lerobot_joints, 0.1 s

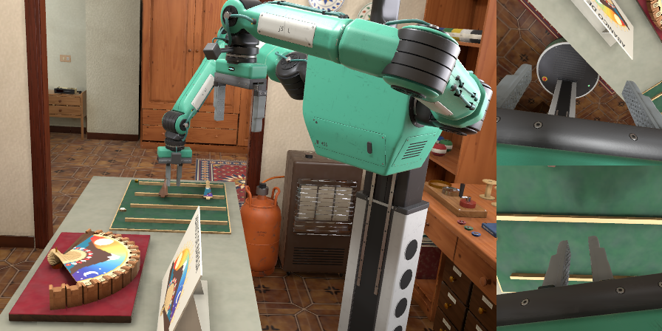R joints 43 109 -93 114 -97 41 124, 234 -619 107, 1 -1 -100, -90 43 -1, 23. L joints 106 17 -86 99 107 -97 83, 498 -8 460, 0 0 -100, 0 -100 0, 110. Torso joints 751. Base. Camera 1213 806 672, -65 -70 -27, -74 66 7
{"right_j1.pos": 43.3, "right_j2.pos": 108.7, "right_j3.pos": -92.7, "right_j4.pos": 113.8, "right_j5.pos": -97.4, "right_j6.pos": 41.0, "right_j7.pos": 123.9, "right_grip.pos": 21, "left_j1.pos": 105.8, "left_j2.pos": 16.9, "left_j3.pos": -85.6, "left_j4.pos": 98.9, "left_j5.pos": 106.7, "left_j6.pos": -96.7, "left_j7.pos": 83.5, "left_grip.pos": 100, "t1.pos": 751.4, "forward.pos": 0.0, "left.pos": 0.0, "turn_left.pos": 0.0}

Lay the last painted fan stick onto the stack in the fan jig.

{"right_j1.pos": 43.6, "right_j2.pos": 113.4, "right_j3.pos": -99.0, "right_j4.pos": 112.5, "right_j5.pos": -93.5, "right_j6.pos": 35.3, "right_j7.pos": 117.5, "right_grip.pos": 21, "left_j1.pos": 105.8, "left_j2.pos": 16.9, "left_j3.pos": -85.6, "left_j4.pos": 98.9, "left_j5.pos": 106.6, "left_j6.pos": -96.6, "left_j7.pos": 83.5, "left_grip.pos": 100, "t1.pos": 751.9, "forward.pos": 0.0, "left.pos": -0.1, "turn_left.pos": 0.0}
